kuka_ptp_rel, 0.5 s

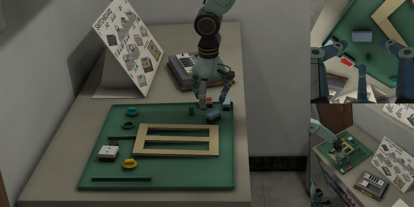R joints 9 13 127 -3 28 -21, 364 -75 70, 5 -6 -100, 97 26 3, 65, tips 0 -41 147, 35 20 146, -35 21 146. Torso joints 267. Base. Camera 293 1327 770, 15 -88 -45, -99 -12 -9

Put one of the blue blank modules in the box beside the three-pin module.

PTP_REL {A1 -0.19, A2 3.90, A3 0.87, A4 -0.71, A5 -4.78, A6 0.47}
